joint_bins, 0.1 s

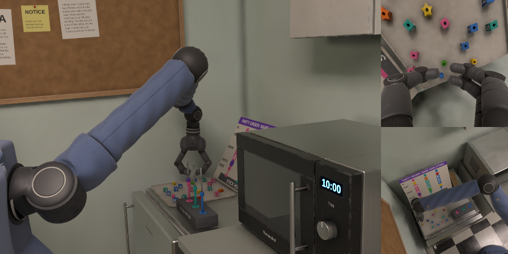R joints -42 140 19 83 -56 40 39, 826 -581 47, 1 5 -100, 12 99 5, 19, tips 0 -21 158, 15 20 160, -15 20 160. Torso joints 482. Base. Camera -1040 -617 597, 98 2 -18, 1 -100 -5

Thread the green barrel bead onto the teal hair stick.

128 128 128 128 128 128 128 31 128 128 128 128 128 128 128 128 128 128 128 128 128
